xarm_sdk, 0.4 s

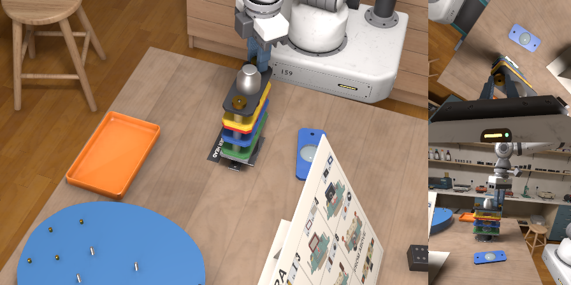R 458 -51 202, 0 0 -100, 70 71 0, 23. Camera 1325 142 1011, -61 -19 -76, -32 95 2
arm.set_servo_cartesian([457.8, -51.1, 201.7, 179.8, 0.0, 135.2])
arm.set_gripper_position(178)

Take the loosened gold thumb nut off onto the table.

arm.set_servo_cartesian([457.8, -51.0, 208.3, 179.7, 0.0, 135.4])
arm.set_gripper_position(1)
